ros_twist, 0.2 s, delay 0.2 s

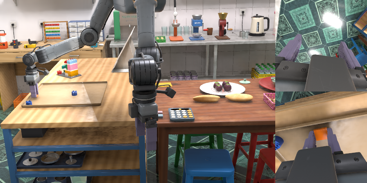R 516 -387 875, 0 0 -100, -30 -95 0, 31. L 203 737 1051, 0 0 -100, 0 -100 0, 94. Base. Camera 494 1680 1527, -26 -91 -31, -96 29 -3

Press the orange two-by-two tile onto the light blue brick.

right_twist: {linear: {x: -0.103, y: -0.137, z: 0.119}, angular: {x: 0.00, y: -0.01, z: 0.21}}
right_gripper: {position: 0.000}
left_twist: {linear: {x: 0.000, y: 0.000, z: 0.000}, angular: {x: 0.00, y: 0.00, z: 0.00}}
left_gripper: {position: 0.094}
cmd_vel: {linear: {x: 0.000, y: 0.000}, angular: {z: 0.00}}
